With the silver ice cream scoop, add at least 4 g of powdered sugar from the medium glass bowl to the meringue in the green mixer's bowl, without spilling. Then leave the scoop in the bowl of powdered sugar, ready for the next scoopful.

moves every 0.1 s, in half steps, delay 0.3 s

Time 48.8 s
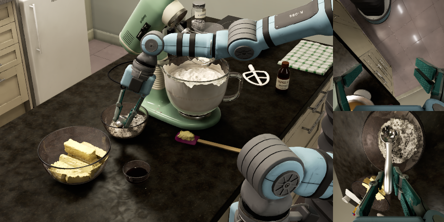C532 R470680528462591482592535482023e551620528 L531645359500600500537500407120e584606380

hold
hold
hold
R500500500500500500510
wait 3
R500498500
R503494500
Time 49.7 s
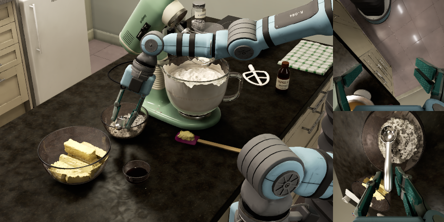C532 R470680528462591482592535482034e551620528 L531645359500600500537500407120e584606380

R506488502
R510474506
R516460509498500499503
R522452508
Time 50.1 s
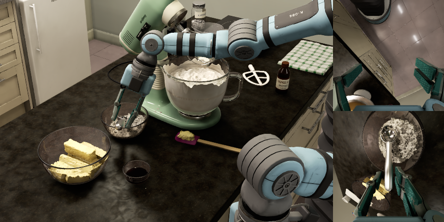C532 R471679529462591482592535482033e552621529 L531645359500600500537500407120e584606380

R525444511500500500530
R523438510
R519432509498500499540
R515432507498498499540
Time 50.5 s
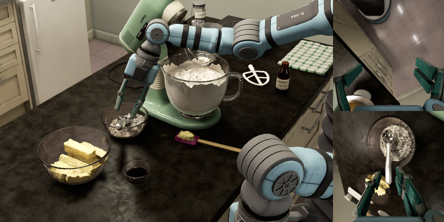C532 R474669531462591482592535482044e556623536 L531645359500600500537500407120e584606380

R512436505497498500539
R509452502
R504470501498500499500
R502484501
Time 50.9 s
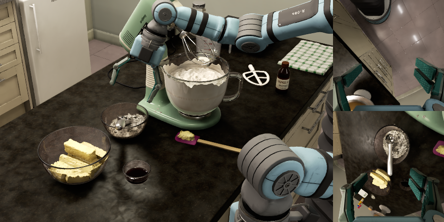C532 R478654532461590482592536482120e558620541 L531645359500600500537500407120e584606380

hold
hold
hold
hold
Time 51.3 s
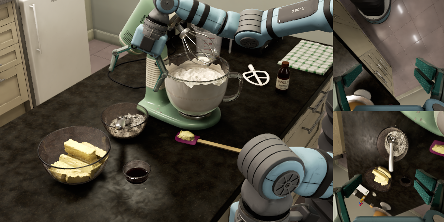C532 R478652532462591482592535482120e557618542 L531645359500600500537500407120e584606380

hold
hold
hold
hold
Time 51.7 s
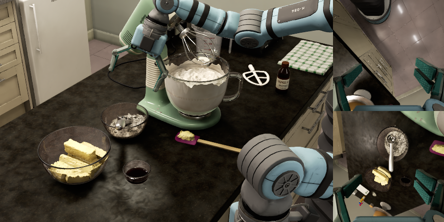C532 R478652532462591481592535482120e557618542 L531645359500600500537500407120e584606380

hold
hold
hold
hold
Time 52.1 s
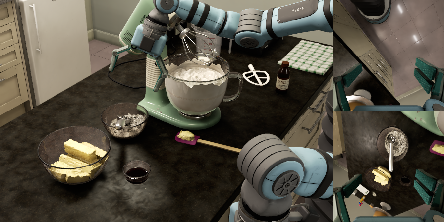C532 R478652532462591481592535482120e557618542 L531645359500600500537500407120e584606380

hold
hold
hold
hold
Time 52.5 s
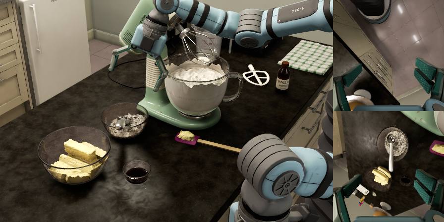C532 R478652532462591481592535482120e557618542 L531645359500600500537500407120e584606380

done
